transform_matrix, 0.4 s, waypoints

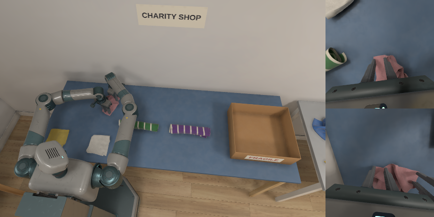R 777 -60 849, 0 0 -100, -96 27 -1, 32. L 637 -5 849, 1 0 -100, 37 93 0, 30. Base. Camera -158 -568 2245, 53 7 -85, 11 -99 -2
right matrix: -0.272 -0.962 0.005 0.777 -0.962 0.272 -0.002 -0.060 0.001 -0.005 -1.000 0.849; gripper: 0.032
left matrix: -0.930 0.368 0.006 0.637 0.368 0.930 0.000 -0.005 -0.005 0.002 -1.000 0.849; gripper: 0.030
base: 0.000 0.000 0.000

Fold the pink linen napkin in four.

right matrix: -0.272 -0.962 0.005 0.777 -0.962 0.272 -0.002 -0.060 0.001 -0.005 -1.000 0.836
left matrix: -0.930 0.368 0.004 0.637 0.368 0.930 0.000 -0.005 -0.004 0.002 -1.000 0.835
